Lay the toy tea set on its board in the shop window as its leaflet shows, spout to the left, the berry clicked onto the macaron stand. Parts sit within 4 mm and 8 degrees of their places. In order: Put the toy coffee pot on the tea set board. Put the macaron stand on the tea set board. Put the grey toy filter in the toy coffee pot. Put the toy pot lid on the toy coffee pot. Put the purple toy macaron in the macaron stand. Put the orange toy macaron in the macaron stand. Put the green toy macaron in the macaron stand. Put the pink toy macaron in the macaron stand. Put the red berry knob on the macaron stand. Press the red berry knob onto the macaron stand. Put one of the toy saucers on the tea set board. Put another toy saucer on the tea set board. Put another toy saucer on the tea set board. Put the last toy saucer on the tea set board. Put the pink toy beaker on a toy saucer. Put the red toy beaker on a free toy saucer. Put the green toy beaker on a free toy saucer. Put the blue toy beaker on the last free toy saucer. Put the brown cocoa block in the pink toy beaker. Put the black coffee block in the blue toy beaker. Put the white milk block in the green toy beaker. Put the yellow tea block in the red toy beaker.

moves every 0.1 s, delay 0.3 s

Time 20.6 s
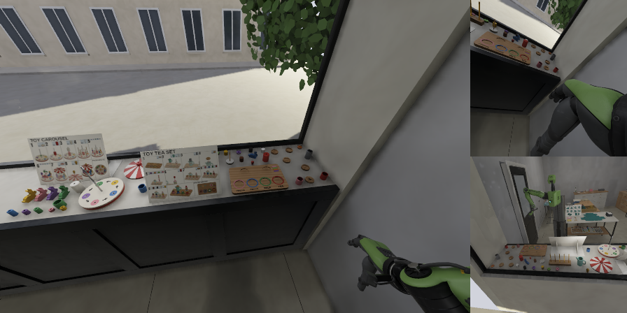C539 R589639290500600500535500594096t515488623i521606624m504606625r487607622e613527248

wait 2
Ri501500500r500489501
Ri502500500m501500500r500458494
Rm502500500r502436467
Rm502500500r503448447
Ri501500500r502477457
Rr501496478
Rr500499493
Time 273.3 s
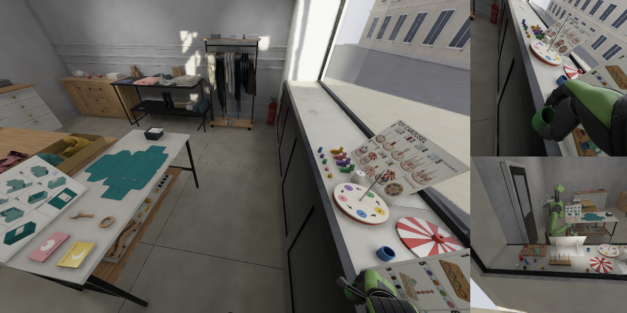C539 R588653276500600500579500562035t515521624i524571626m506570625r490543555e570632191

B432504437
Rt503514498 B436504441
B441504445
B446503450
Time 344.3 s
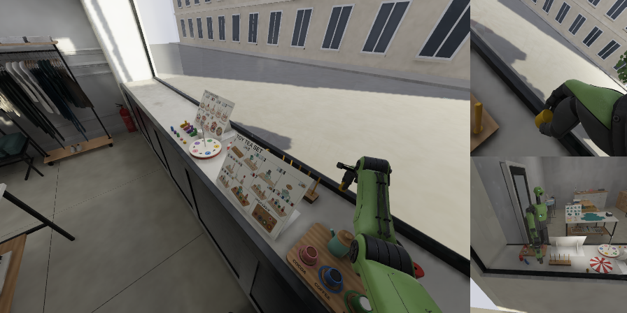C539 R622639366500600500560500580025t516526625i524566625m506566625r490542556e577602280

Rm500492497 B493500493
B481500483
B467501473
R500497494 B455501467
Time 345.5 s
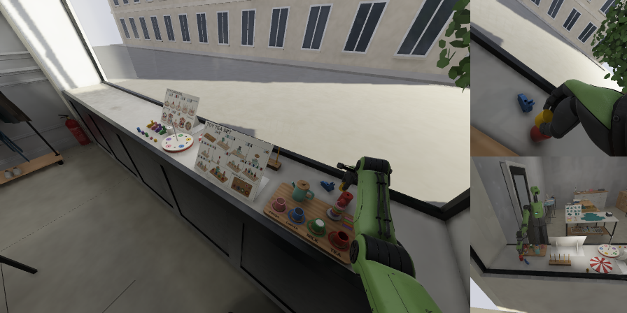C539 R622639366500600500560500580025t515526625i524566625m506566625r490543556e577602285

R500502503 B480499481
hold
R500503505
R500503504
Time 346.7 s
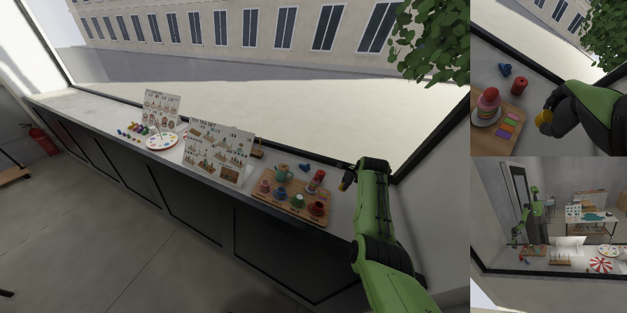C539 R622639366500600500560500580025t515526625i524566625m506566625r490543556e577602280

R481501490500498500500
R470502485500496500500
R463501481500495500500
R458502478500493500500
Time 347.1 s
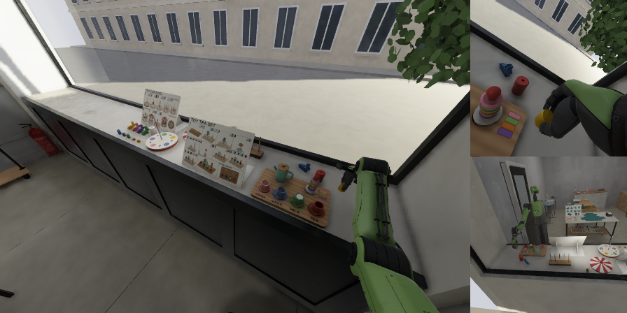C539 R618639364500600500558500581025t515526625i524566625m506566625r490543556e575606278

R457503477499492500500
R461503480499492500500
R467502484499493501500
R475501489500495501500
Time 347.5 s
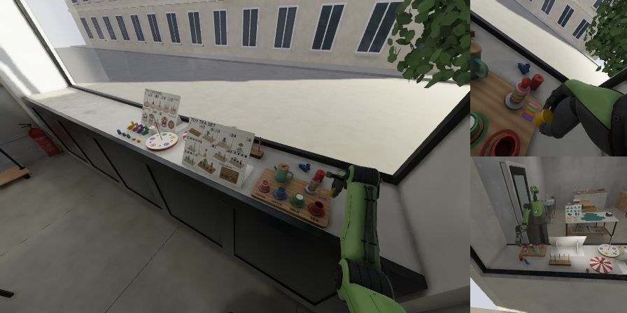C539 R603640356501600501551499586025t515526625i524566625m506566625r490543556e568619270

R483501492500496501500t501513497m500491497
R490501496
hold
R498500500
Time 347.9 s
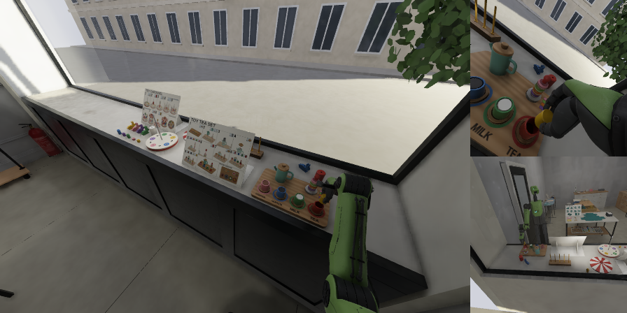C539 R593641351500600501545499589025t515526625i524566625m506566625r490543556e563624266

hold
hold
hold
hold
hold
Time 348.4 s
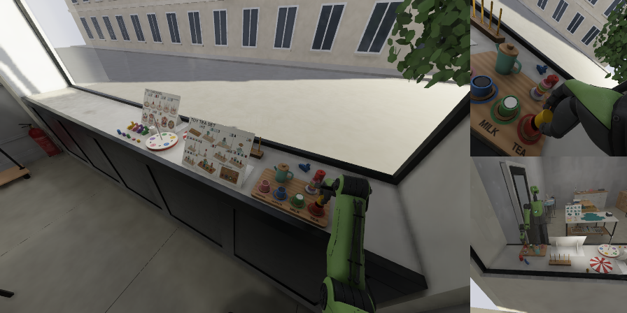C539 R591641350500600500543500590025t516526625i524566625m506566625r490543556e561626265

R500499501
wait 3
R500506500
R500513500
R500515500
R500513500
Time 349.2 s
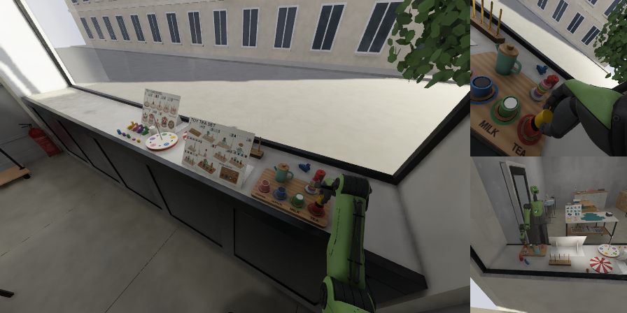C539 R591641350500600500543500590025t516526625i524566625m506566625r490543556e561625266

R500513500500499500500
R500514499
R500509499
R500503500500500500500
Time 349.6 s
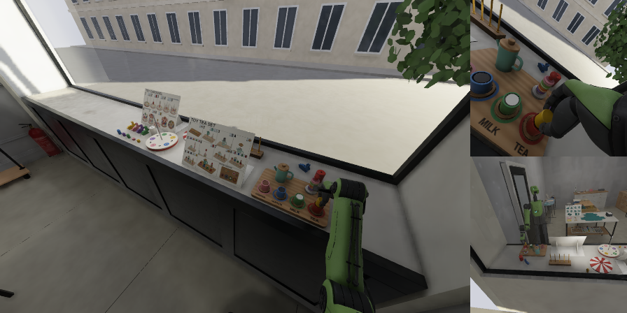C539 R591646350500600500543500590025t516526625i524566625m506566625r490543556e560627264

hold
R500500500i499496499m499490496
Rt500510498i499497499m500493497
Rt500503499i500499500m500498499
Rt500499500i500501500m500501500
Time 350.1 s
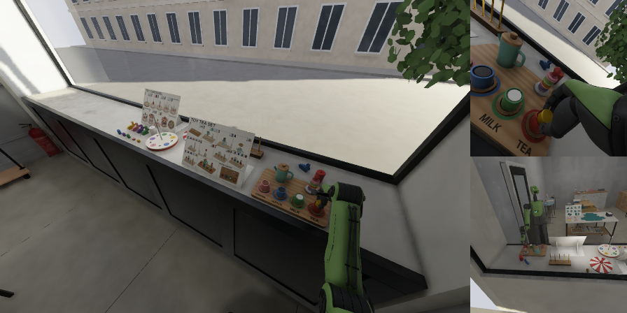C539 R591650350500600500543500590025t516526625i524566625m506566625r490543556e560628263

Rt500498500i500502500m500502500
Rt500497500i500504500m500503500
Rt500496500i500504500m500504500
Rt500489500i500512500m500512500r500498504
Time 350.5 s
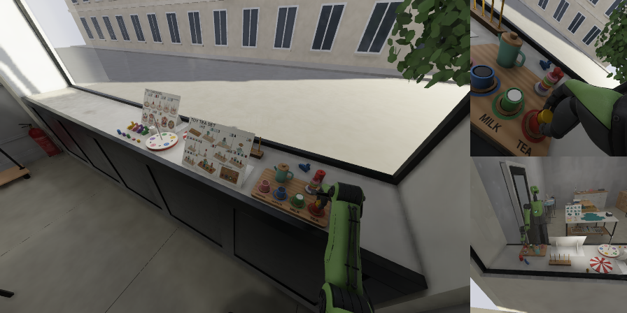C539 R591650350500600500543500590027t516525625i524567625m506566625r490543556e560628263

Rt500483500i500519500m500519500r500497506
Rt499480500i500521501m500521500r500498508
Ri500513500
Rr500500504
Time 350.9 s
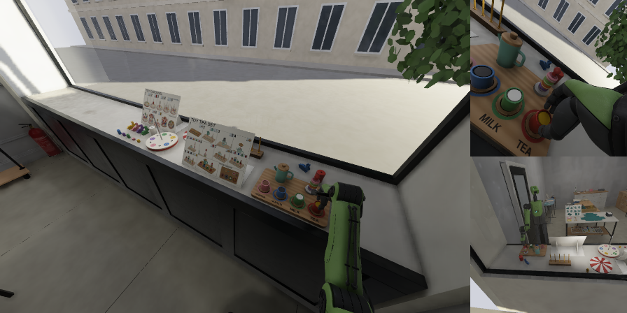C539 R591650350500600500543500590038t516520625i524573625m506572625r490542556e560628263

hold
hold
Rr500500501
R500498500
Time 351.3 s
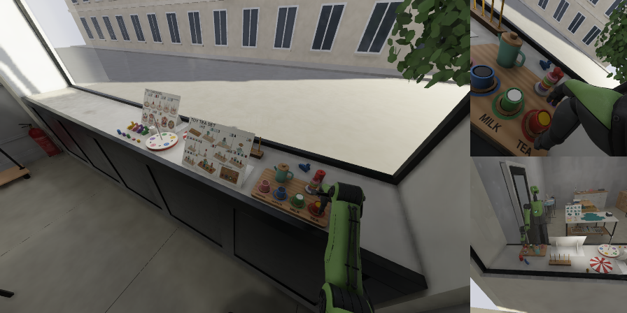C539 R591650350500600500543500590077t515501625i524593626m506593625r490540564e560628263

R500492500
R501483500
R504473498500502500500
R508466495500504500500
R516464490500507500500
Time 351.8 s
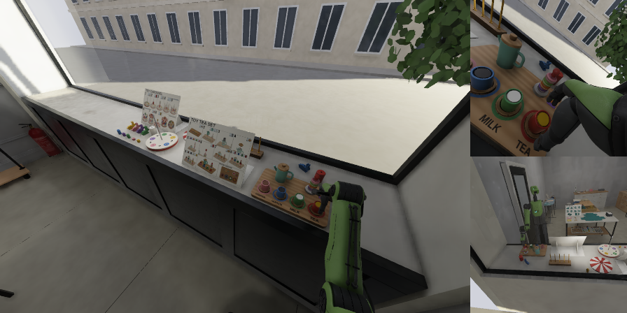C539 R591648350500600500543500590078t515500625i524593625m506593625r490540566e560627263

R523466486500510500500
R525472485500511500500
R522477487500510500500
R516484490500508500500
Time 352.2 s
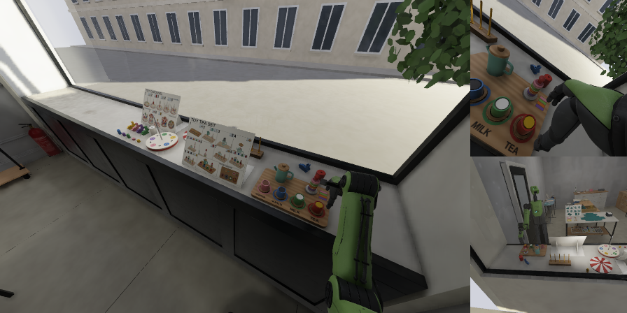C539 R596634347500600500550500587078t515500625i524593625m506593625r490540566e564624266

R511488493500505500500
R507494496499503500500
R503497498
hold
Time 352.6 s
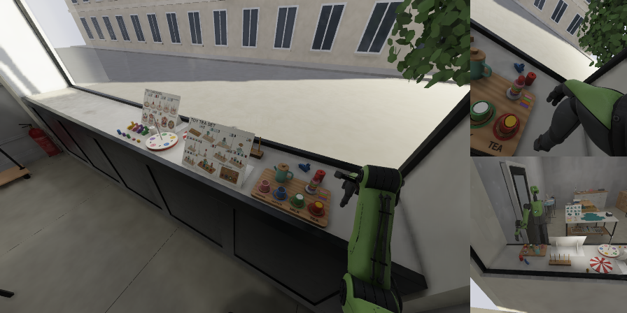C539 R603626342500600501560499580078t515500625i524593625m506593625r490540566e571621266

hold
R500500500
hold
hold
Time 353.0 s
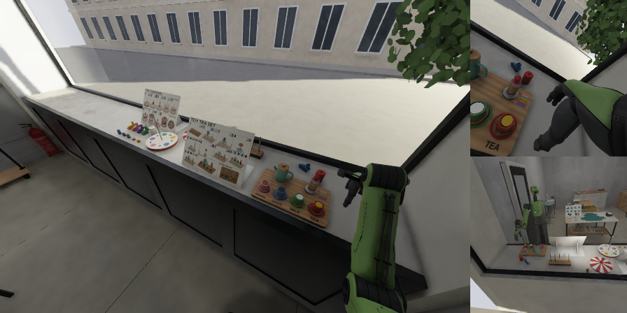C539 R605624341500600500562500579078t515500625i524593625m506593625r490540566e573620266

hold
hold
hold
hold
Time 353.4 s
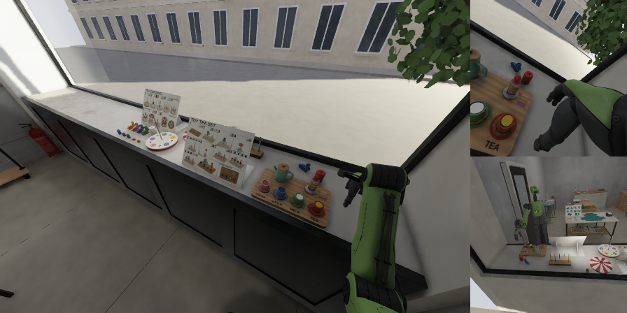C539 R605624341500600500562500579078t515500625i524593625m506593625r490540566e573620266

hold
hold
hold
hold
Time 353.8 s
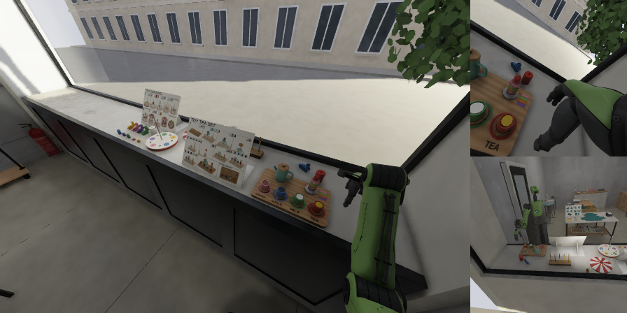C539 R605624341500600500562500579078t515500625i524593625m506593625r490540566e573620266

done
